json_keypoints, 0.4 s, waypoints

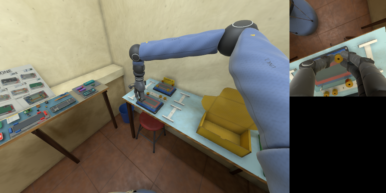R 713 115 66, 0 0 -100, 83 56 -1, 15, tips 0 -20 177, 15 17 178, -15 18 178. Base. Camera 142 8 581, 76 9 -64, 12 -99 0
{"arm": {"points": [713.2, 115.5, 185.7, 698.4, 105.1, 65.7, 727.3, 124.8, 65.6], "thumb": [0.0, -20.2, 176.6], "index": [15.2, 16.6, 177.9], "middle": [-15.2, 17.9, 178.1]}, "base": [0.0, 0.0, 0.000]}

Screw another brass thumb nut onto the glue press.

{"arm": {"points": [713.1, 116.1, 185.7, 695.4, 103.9, 65.8, 729.7, 127.7, 65.6], "thumb": [0.0, -24.9, 176.9], "index": [15.2, 20.4, 178.0], "middle": [-15.2, 21.9, 178.2]}}
